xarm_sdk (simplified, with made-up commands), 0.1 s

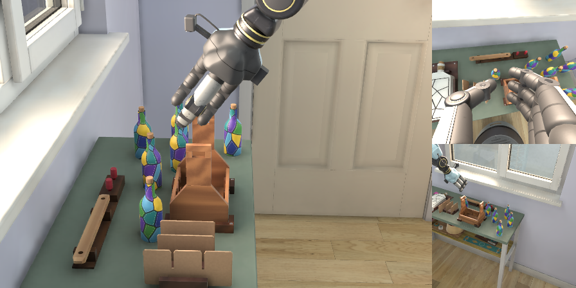R 702 -85 272, 56 -15 -81, -18 -98 6, 22, tips 0 -28 176, 30 18 178, 0 18 178, -30 18 178. Base. Camera 605 906 670, 5 -90 -42, -100 -5 1
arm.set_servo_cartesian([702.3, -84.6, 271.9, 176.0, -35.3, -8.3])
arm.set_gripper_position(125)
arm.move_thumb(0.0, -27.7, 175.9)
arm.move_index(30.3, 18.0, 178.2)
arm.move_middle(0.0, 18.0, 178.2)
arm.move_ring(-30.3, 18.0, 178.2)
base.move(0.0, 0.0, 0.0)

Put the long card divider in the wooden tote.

arm.set_servo_cartesian([706.7, -62.9, 255.3, 176.2, -31.2, -7.0])
arm.set_gripper_position(89)
arm.move_thumb(0.0, -25.7, 174.9)
arm.move_index(30.3, 15.0, 177.2)
arm.move_middle(0.0, 15.0, 177.2)
arm.move_ring(-30.3, 15.0, 177.2)
base.move(0.1, 0.0, 0.0)
